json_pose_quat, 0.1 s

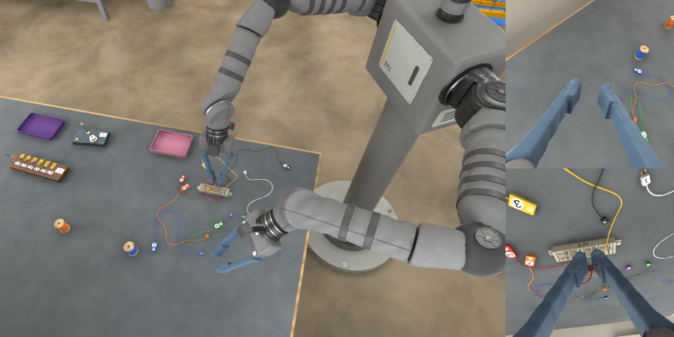R 675 9 50, 20 35 -92, -86 51 1, 6. L 731 318 186, 77 0 -64, 0 -100 0, 25. Camera 730 610 1016, -16 -52 -84, -95 31 -2
{"right": {"position": [0.675, 0.009, 0.050], "rotation": [0.177, -0.481, 0.852, 0.104], "gripper": 0.006}, "left": {"position": [0.731, 0.318, 0.186], "rotation": [0.001, 0.905, 0.003, 0.425], "gripper": 0.025}}

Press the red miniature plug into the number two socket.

{"right": {"position": [0.674, 0.009, 0.049], "rotation": [0.177, -0.482, 0.852, 0.104], "gripper": 0.004}}
